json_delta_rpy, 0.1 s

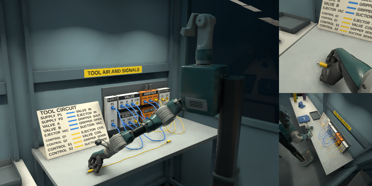R 505 320 4, 9 46 -88, 96 -27 -5, 15, tips 17 26 107, 17 68 108, 6 44 74, -10 40 66, -21 39 59. Base. Camera -340 1050 661, 58 -79 -21, -81 -59 1

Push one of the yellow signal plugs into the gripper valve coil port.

{"arm": {"position": {"x": -0.2, "y": -0.2, "z": -3.2}, "grip": 0.16}}
